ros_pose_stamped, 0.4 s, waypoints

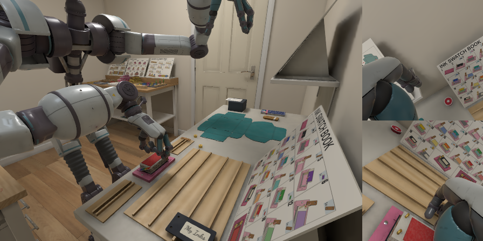R 507 -32 55, -1 -3 -100, 100 1 -1, 33, tips 24 21 138, 24 95 140, 8 54 93. L 660 240 496, 0 0 -100, -100 0 0, 119, tips 22 14 152, 30 -130 154, 6 -130 154. Base. Camera 906 -455 412, -51 78 -36, 84 54 -2
right_pose: {position: {x: 0.5068, y: -0.0317, z: 0.0546}, orientation: {x: 0.703, y: 0.711, z: -0.012, w: 0.006}}
right_gripper: {position: 0.0333}
right_thumb: {thumb_x: 0.0238, thumb_y: 0.0209, thumb_z: 0.1381}
right_index: {index_x: 0.0238, index_y: 0.0952, index_z: 0.1403}
right_middle: {middle_x: 0.0084, middle_y: 0.0539, middle_z: 0.0926}
left_pose: {position: {x: 0.6598, y: 0.2397, z: 0.4956}, orientation: {x: 0.707, y: -0.707, z: 0.000, w: 0.001}}
left_gripper: {position: 0.1190}
left_thumb: {thumb_x: 0.0215, thumb_y: 0.0136, thumb_z: 0.1519}
left_index: {index_x: 0.0299, index_y: -0.1297, index_z: 0.1536}
left_middle: {middle_x: 0.0058, middle_y: -0.1302, middle_z: 0.1545}
base: {forward: 0.0000, left: 0.0000, turn_left: 0.000}

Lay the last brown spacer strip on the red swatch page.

right_pose: {position: {x: 0.5044, y: 0.0290, z: 0.0754}, orientation: {x: 0.562, y: 0.827, z: -0.009, w: 0.002}}
right_gripper: {position: 0.0340}
right_thumb: {thumb_x: 0.0226, thumb_y: 0.0198, thumb_z: 0.1391}
right_index: {index_x: 0.0237, index_y: 0.0951, index_z: 0.1403}
right_middle: {middle_x: 0.0084, middle_y: 0.0542, middle_z: 0.0921}
left_pose: {position: {x: 0.6604, y: 0.2395, z: 0.4958}, orientation: {x: 0.707, y: -0.707, z: 0.000, w: 0.000}}
base: {forward: 0.0001, left: 0.0006, turn_left: 0.001}
